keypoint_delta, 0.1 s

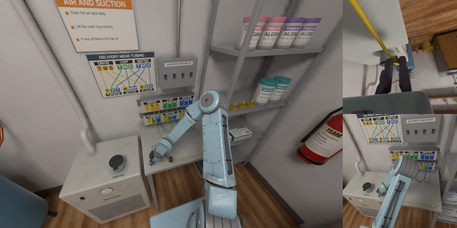R -124 669 391, -51 85 -12, 22 -1 -98, 13. Camera 736, 0 59 80, 100 0 0

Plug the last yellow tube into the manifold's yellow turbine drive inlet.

R496452507514506518499506542
